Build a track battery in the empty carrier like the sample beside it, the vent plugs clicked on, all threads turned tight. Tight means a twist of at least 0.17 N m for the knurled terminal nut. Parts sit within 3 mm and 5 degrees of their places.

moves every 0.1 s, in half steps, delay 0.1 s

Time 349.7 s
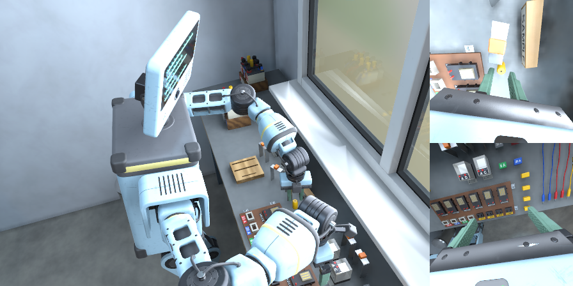C540 R531716367499600501522501403110e471651320 L536763458500600500600500495032e498679519

L500538500
L500528500
L500518500
hold
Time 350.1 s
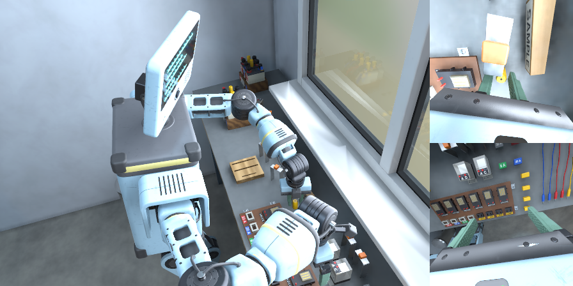C540 R531716367499600501522501403110e471651320 L536771459500600500600500495032e498685518

hold
L500500500498500499469
hold
hold
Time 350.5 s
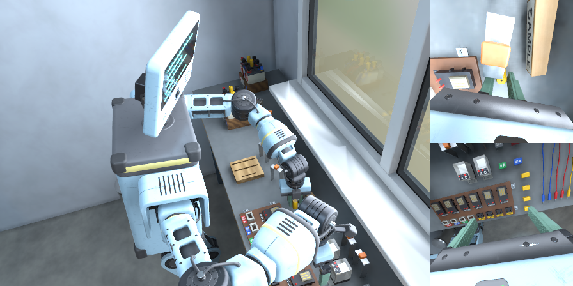C540 R531716367499600501522501403110e471651320 L536771459500600499600500495020e498685518

hold
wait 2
L500486500
L500470500
L500446500
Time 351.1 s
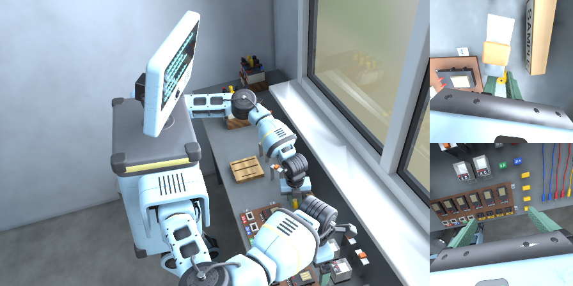C540 R531716367499600501522501403110e471651320 L536768459500600499600500495019e498683519

L500426500
L500414500500500500500
L500412500e499442511
L501412507500502500500
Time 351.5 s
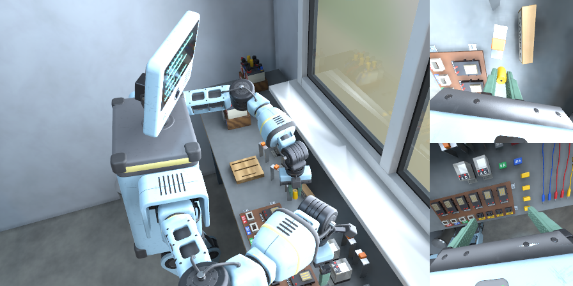C540 R531716367499600501522501403110e471651320 L536753459501600499600499495019e498675521

L500414521500504500500
L499424550500508500500
L499440582502512501500
L498454609502516501500
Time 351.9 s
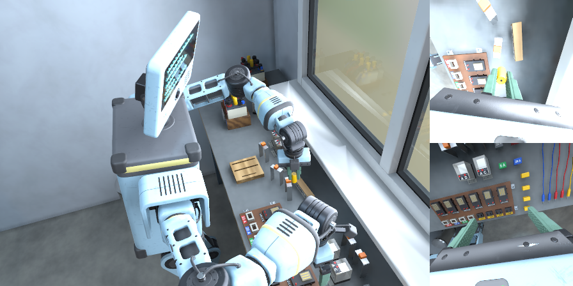C540 R531716367499600501522502403110e471651320 L536734469501600500599499489019e495661533

L498464621499518502500
L499470628499518502500
L499474628502518501500e453484591
L499476628502518501500e450486584
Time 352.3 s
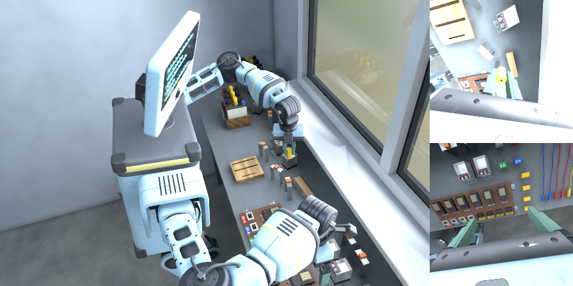C540 R531716367499600501522501403110e471651320 L536728493501600499597499477019e489659550

L497476627502518501500e447492580
L498480630502518501500e445500577
L498478630500518500500e444500567
L498480630500518500500
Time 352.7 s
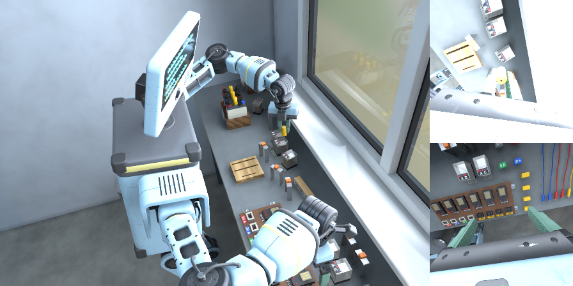C540 R531716367499600501522501403110e471651320 L536722524501600499593499462019e474657571

L499484628502518501500
L499486628502518501500
L498484630500518500500
L498484630500518500500
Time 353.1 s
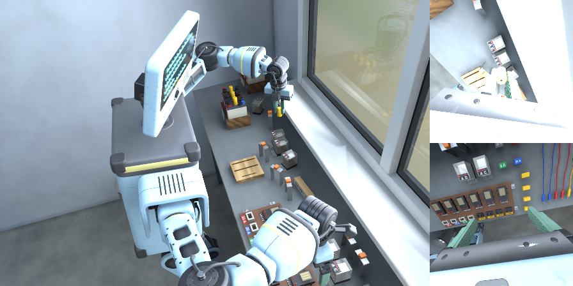C540 R532716367499600501522501403110e471650320 L536719552501600499587499450019e464659582

L498486630502518501500e468502523
L499488628502518501500e477500517
L499488628500518500500
L500490629501520498500
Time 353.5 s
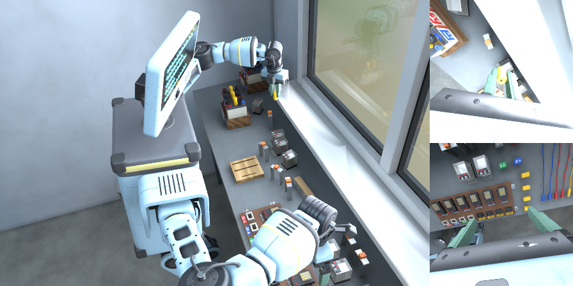C540 R531716367499600501522501403110e471651320 L535716580500600499579499439019e458661586

L499494631503520499500
L499502624502518501500
L498508612502516501500
L499510582503512499500
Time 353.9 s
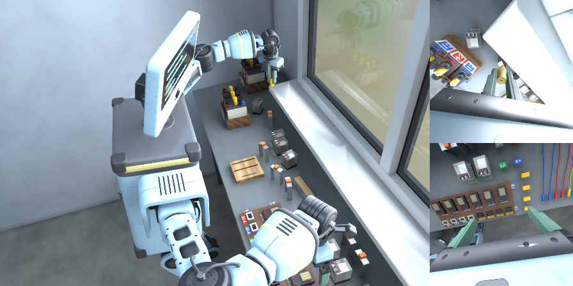C540 R531716367499600501522501403110e471651320 L535716607500600499570499429019e462664584

L501510551503508499500
L502506522
L501504505500502500500
hold
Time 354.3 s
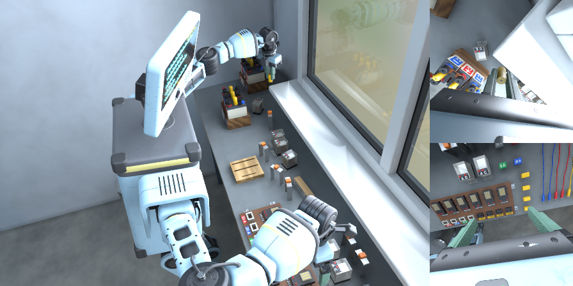C540 R531716367499600501522501403110e471651320 L535717614500600499568499426019e465666582

hold
L501500498
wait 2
L503500499
hold
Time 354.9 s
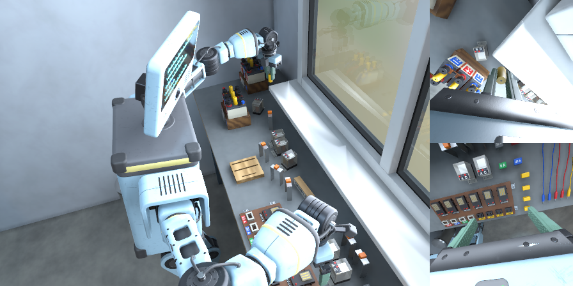C540 R531716367499600501522501403110e471651320 L535717614500600499568499426019e465666582

hold
hold
B500501500
B500504500
B500508500
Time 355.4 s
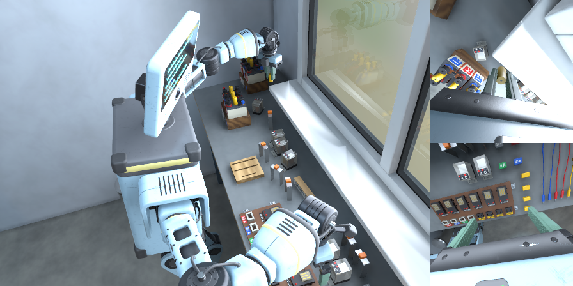C540 R531716368499600501522502403110e471651320 L536717614500600499568499426019e465666582

B500513500
B500517500
B500520499
L499500502 B500523499
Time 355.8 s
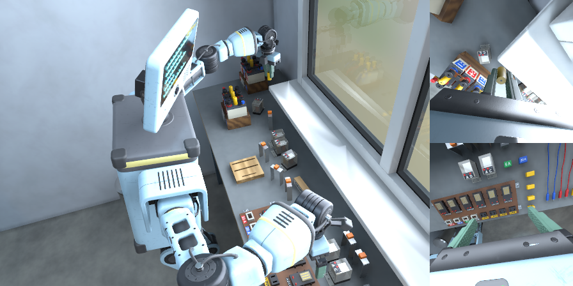C540 R530716374499600501522501403110e469651327 L534717621500600499568499426019e464666589

B500527499
B500530500
B500533499
B499535499
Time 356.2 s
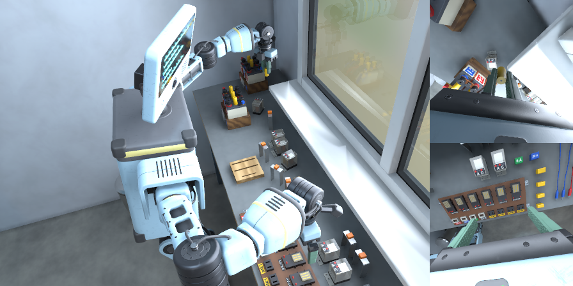C540 R527716386499600501522501402110e466651339 L532717633500600499567499426019e461666601

B499536499
B500537500
B500538499
B500538499
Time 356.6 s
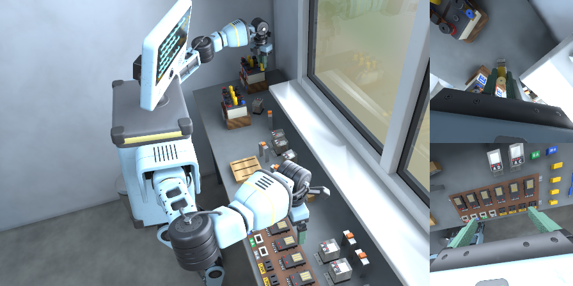C540 R523716402499600501522501402110e462651355 L528717649500600499567499426019e458666617

B500537499
B500537499
B500536499
B500534499
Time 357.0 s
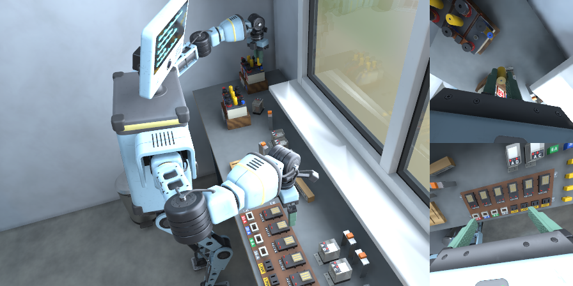C540 R519716416499600501522501402110e459651366 L525717662500600499567499426019e455666629

B499532500
B499529500
B500526499
B500523499
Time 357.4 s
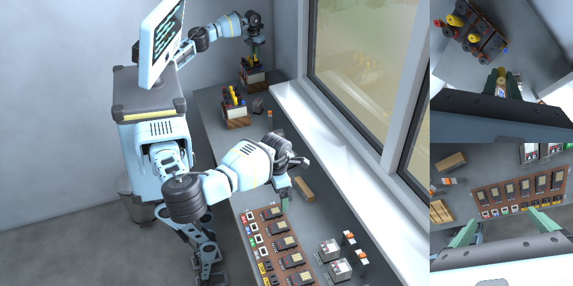C540 R516716430499600501521501402110e455651383 L522717677500600499567499426019e452666645

B500519500
B500516500
B500512500
B500507500
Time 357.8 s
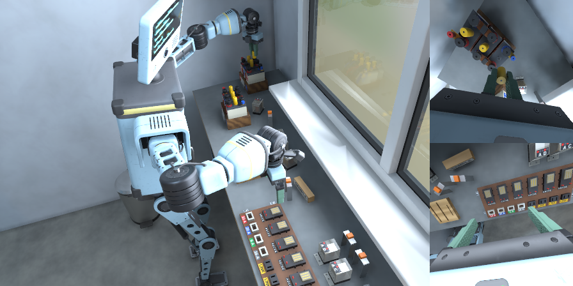C540 R514716436499600501521501402110e454651389 L521717683500600499567499426019e451666651

hold
hold
L499512497500492500500
L496530502500484500500
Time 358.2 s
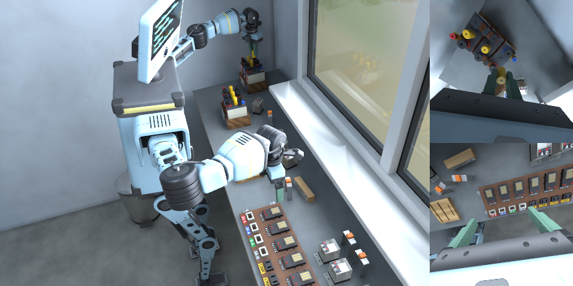C540 R514716437499600501521501402110e453651390 L521718684500600499569499427019e450666653

L494552506500474500500
L494564506500468500500
L495556504500472500500
L497536501500480500500
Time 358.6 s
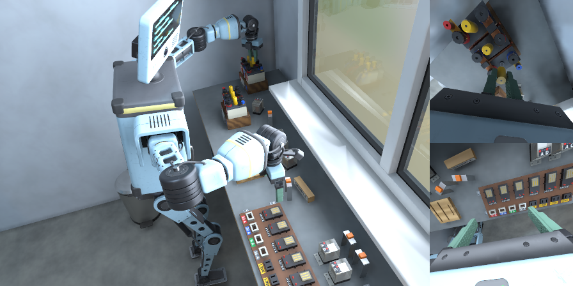C540 R514716437499600501521501402110e453651390 L520729685500600499581500441019e449670654

L497516501
hold
hold
hold
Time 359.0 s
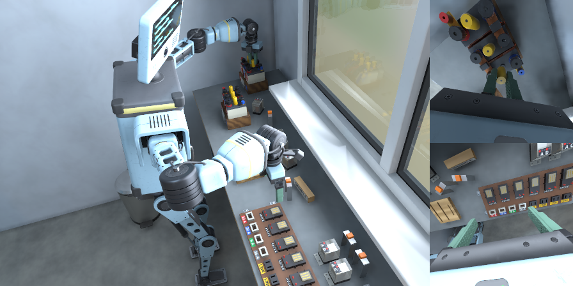C540 R514716437499600501521501402110e453651390 L519732685500600499584499446019e448672655

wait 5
L500504500
L502508501502500501500
L503514499
L504518498
